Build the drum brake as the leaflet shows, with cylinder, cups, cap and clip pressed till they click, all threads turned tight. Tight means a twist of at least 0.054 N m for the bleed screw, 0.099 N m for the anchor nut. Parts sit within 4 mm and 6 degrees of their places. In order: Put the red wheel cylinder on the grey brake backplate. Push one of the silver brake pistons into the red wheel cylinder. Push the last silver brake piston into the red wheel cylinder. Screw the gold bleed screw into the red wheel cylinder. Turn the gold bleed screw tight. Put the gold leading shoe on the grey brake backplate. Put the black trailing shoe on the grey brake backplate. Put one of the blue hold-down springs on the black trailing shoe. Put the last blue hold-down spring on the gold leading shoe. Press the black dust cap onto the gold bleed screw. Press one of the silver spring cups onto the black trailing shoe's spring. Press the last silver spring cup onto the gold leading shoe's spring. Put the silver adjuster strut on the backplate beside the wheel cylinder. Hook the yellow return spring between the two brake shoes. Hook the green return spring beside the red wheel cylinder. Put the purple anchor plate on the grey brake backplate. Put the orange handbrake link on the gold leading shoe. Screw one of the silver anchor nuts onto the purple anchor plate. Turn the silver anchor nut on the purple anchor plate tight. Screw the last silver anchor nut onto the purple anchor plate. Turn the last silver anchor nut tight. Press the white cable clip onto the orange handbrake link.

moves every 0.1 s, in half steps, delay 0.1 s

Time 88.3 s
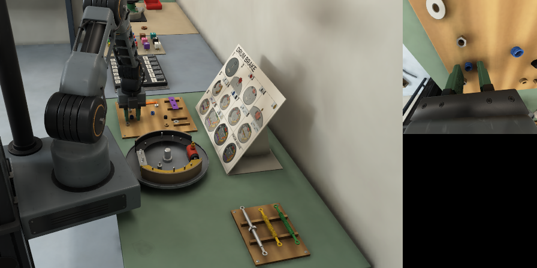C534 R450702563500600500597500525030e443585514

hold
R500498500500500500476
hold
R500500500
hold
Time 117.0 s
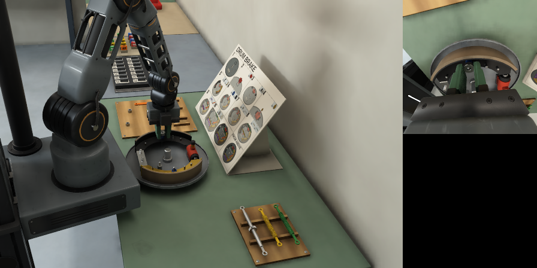C534 R481688518500600501596500526019e457564485

hold
hold
hold
R501506498
R501496498
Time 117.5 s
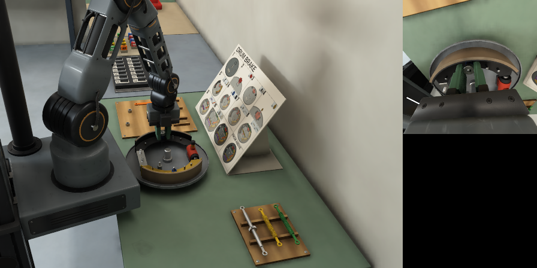C534 R481689518500600501596500526019e458565485

R501494498
hold
hold
hold
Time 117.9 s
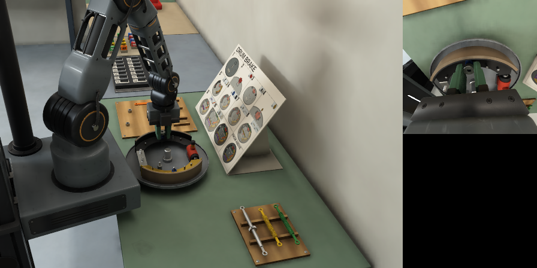C534 R481688518499600500596501526019e458565485

R500500500501502498510
R500500500501502498507
R500500500500500500500
hold
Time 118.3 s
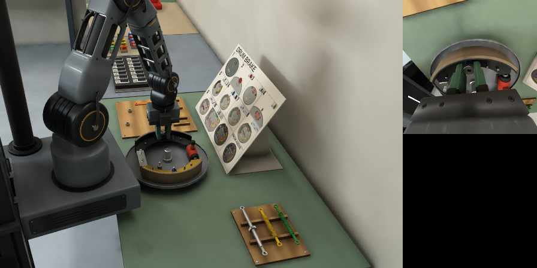C534 R481688518500600501597500526019e457565485

hold
hold
R500492500
R500480500
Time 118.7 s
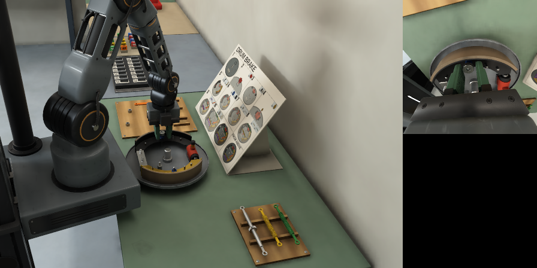C534 R481688518500600500597500526026e457565485

R500478500500500500483
hold
R500498500
hold
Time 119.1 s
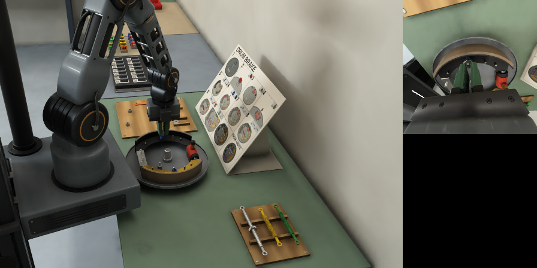C534 R481685518500600500597500526007e456563482

R500504500
R500510500
R500514500
R500514500
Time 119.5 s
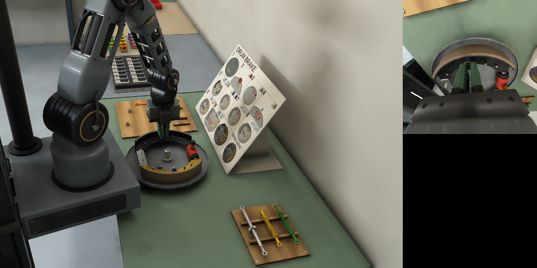C534 R481686518500600500597500526007e456563483

R501516498
R501522498
R500528500
R500532500
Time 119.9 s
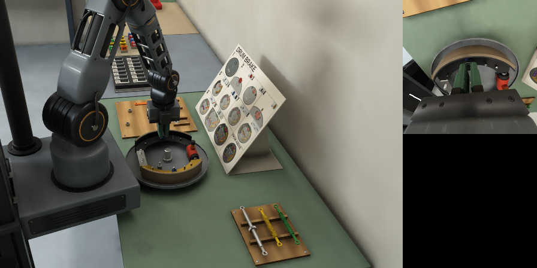C534 R481687518500600501597500526007e457564484

R500534500
hold
hold
R500524500
R500514500
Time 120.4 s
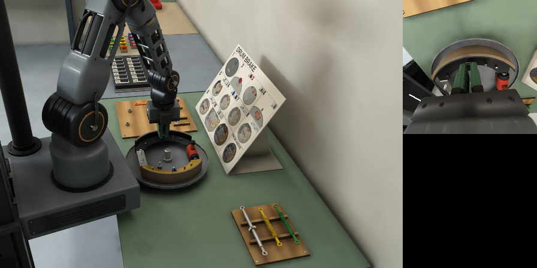C534 R481687518500600502597500526007e457564484

R500502500
R500494500497500500519
R498492499
hold
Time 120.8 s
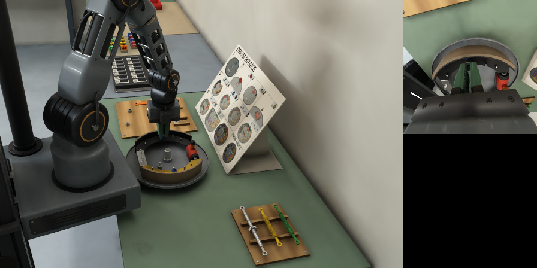C534 R481686518499600500597501526007e456564483

hold
R503500500
hold
hold
